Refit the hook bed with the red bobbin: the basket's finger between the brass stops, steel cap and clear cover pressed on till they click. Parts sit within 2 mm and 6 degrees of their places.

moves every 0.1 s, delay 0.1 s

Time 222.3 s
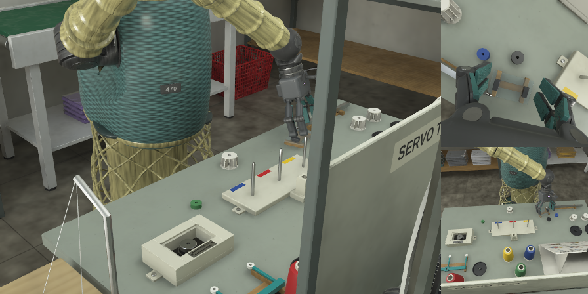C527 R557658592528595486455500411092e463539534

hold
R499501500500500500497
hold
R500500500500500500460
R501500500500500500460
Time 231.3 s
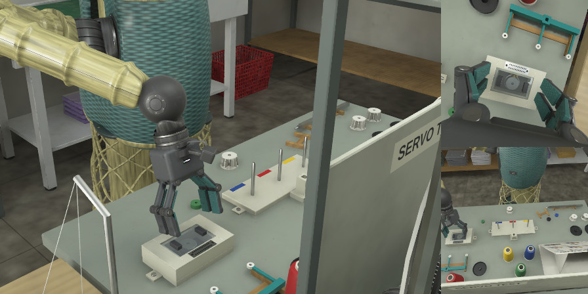C527 R487642466522595479430500429100e362555511

R484465531500500500506
R483470533
R484474531501500501505
R489480523
R494485514
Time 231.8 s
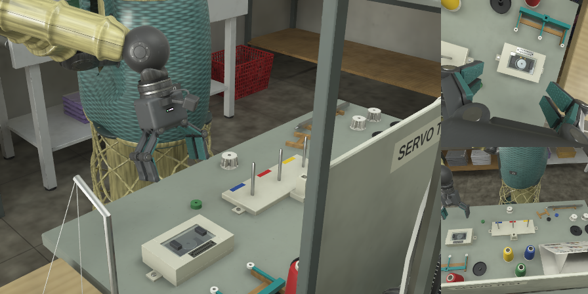C527 R478627481522595479430500429112e350548520

R497492506
R499497502500500500500
hold
hold
hold
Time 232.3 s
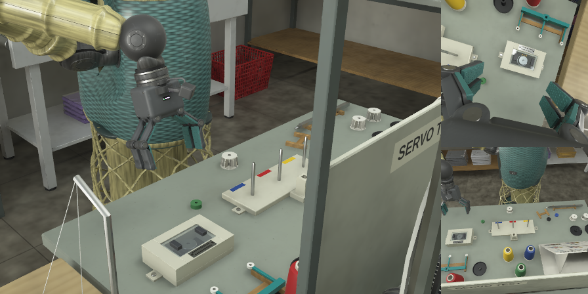C527 R478625482522595479430500429112e349547521

hold
hold
hold
hold
hold
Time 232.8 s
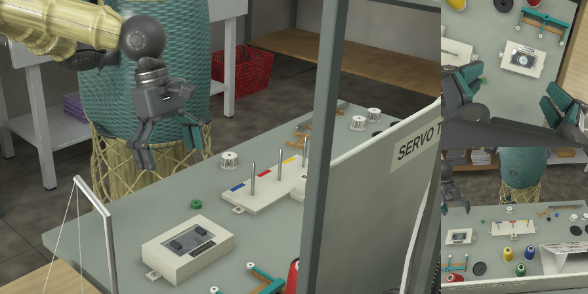C527 R478625482522595479430500429112e349547521

done
